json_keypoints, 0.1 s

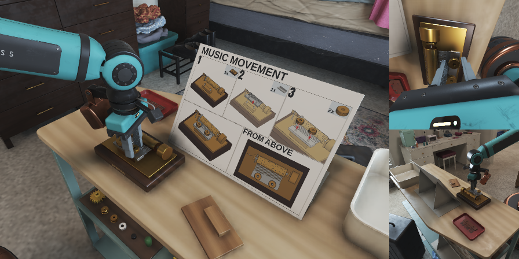R 664 -162 841, 0 0 -100, -87 -49 0, 33. Camera 443 -643 1304, 52 59 -62, 75 -66 1
{"arm": {"points": [663.3, -162.6, 960.8, 686.8, -149.1, 840.9, 640.3, -175.4, 840.7]}}

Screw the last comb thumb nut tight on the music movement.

{"arm": {"points": [664.0, -162.6, 960.7, 676.9, -138.8, 840.8, 651.0, -185.5, 840.6]}}
